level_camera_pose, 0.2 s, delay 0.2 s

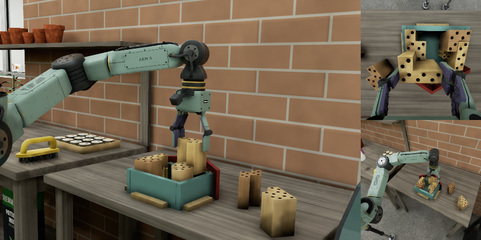R 37 212 1034, 0 100 0, -76 0 64, 83. Base. Camera 360, 0 14 99, 100 -3 0
R509553509500600500424500564083 B500500500

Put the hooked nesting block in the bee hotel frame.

R509555509500600500424500564074
